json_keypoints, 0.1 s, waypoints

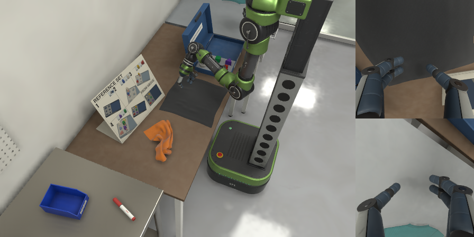R 250 -653 122, 19 4 -98, 84 52 18, 60, tips 0 -39 145, 12 38 146, -12 38 146. L 437 125 83, 0 0 -100, 43 90 0, 46, tips 0 32 146, 12 -31 147, -12 -31 147. Base. Camera -26 1315 1363, 25 -57 -78, -92 -39 -1
{"right": {"points": [226.5, -657.6, 239.8, 216.2, -673.3, 114.7, 282.9, -632.2, 129.5], "thumb": [0.0, -39.0, 144.9], "index": [11.5, 37.8, 146.4], "middle": [-11.5, 37.8, 146.4]}, "left": {"points": [437.2, 124.5, 203.2, 451.5, 154.7, 83.4, 423.4, 95.1, 83.1], "thumb": [0.0, 32.1, 145.7], "index": [11.5, -30.7, 146.6], "middle": [-11.5, -31.0, 146.8]}, "base": [0.0, 0.0, 0.000]}

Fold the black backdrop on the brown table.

{"right": {"points": [226.5, -657.5, 239.8, 216.1, -673.4, 114.8, 283.0, -632.2, 129.5], "thumb": [0.0, -39.3, 144.9], "index": [11.5, 38.2, 146.4], "middle": [-11.5, 38.2, 146.4]}, "left": {"points": [436.9, 124.6, 203.4, 451.3, 155.0, 83.5, 423.0, 95.1, 83.2], "thumb": [0.0, 32.4, 145.9], "index": [11.5, -30.8, 146.6], "middle": [-11.5, -31.4, 146.7]}, "base": [-107.1, 62.1, -0.005]}
